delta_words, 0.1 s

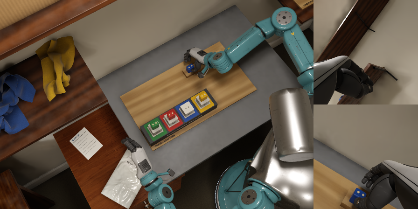R 84 1493 804, -28 96 0, -46 -13 88, 38, tips 15 20 124, 22 73 125, 4 73 126. L -164 1278 383, -60 37 71, 14 92 -37, 0, tips 14 -41 124, 22 -50 126, 4 -50 125. Base. Camera 2421, -4 92 38, 100 4 0

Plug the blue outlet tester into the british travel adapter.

R down 18 tipaway 0 open 1t500500500i500500500m500500500 L right 0t501498500i500503500m500500500 B500500500
